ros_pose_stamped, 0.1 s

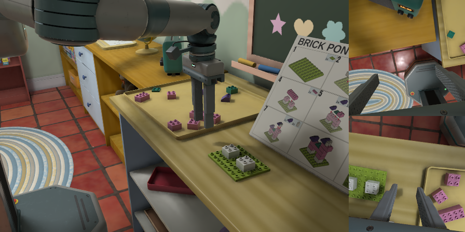R 514 -524 74, 1 -1 -100, -2 100 -1, 43. L 489 183 317, 0 0 -100, 0 -100 0, 128. Base. Camera 133 -1222 442, 36 84 -41, 91 -41 -5
right_pose: {position: {x: 0.5142, y: -0.5244, z: 0.0742}, orientation: {x: -0.012, y: 1.000, z: -0.003, w: 0.005}}
right_gripper: {position: 0.0433}
left_pose: {position: {x: 0.4889, y: 0.1833, z: 0.3170}, orientation: {x: -1.000, y: 0.000, z: 0.002, w: 0.000}}
left_gripper: {position: 0.1280}
base: {forward: 0.0000, left: 0.0000, turn_left: 0.000}

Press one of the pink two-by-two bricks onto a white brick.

right_pose: {position: {x: 0.4980, y: -0.4685, z: 0.0718}, orientation: {x: -0.023, y: 1.000, z: 0.000, w: 0.000}}
left_pose: {position: {x: 0.4888, y: 0.1831, z: 0.3172}, orientation: {x: -1.000, y: 0.000, z: 0.002, w: 0.000}}
